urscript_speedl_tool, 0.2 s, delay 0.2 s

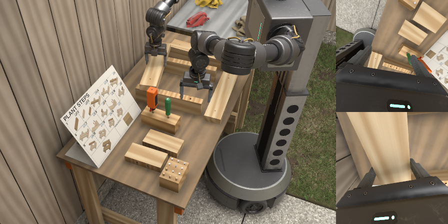R -66 1183 1599, 0 100 0, 98 0 -18, 89. L 118 1028 1143, 0 100 0, -98 0 18, 107. Base. Camera 1338, 0 70 72, 100 0 0

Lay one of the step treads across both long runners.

speedl(in_tool([0.002, -0.009, 0.022, 0.01, 0.00, 0.05]), a=5) # right
rq_move(86) # right
speedl(in_tool([0.000, 0.000, 0.000, 0.00, 0.00, 0.00]), a=5) # left
rq_move(7) # left
set_base([0.000, 0.000, 0.00])
